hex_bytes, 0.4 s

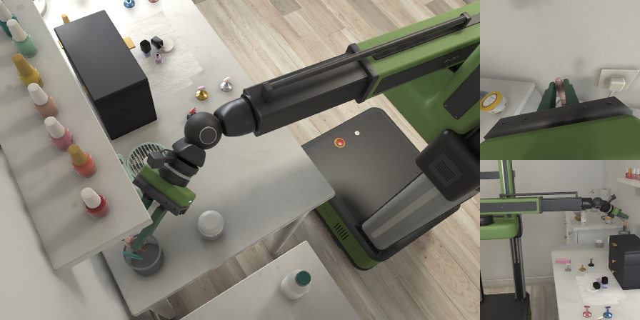R -161 799 204, -53 46 -71, -80 0 59, 20. Camera 1005, 6 90 43, 100 -7 0

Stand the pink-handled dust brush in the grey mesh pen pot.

60C7FE9117FF7C9802D9F
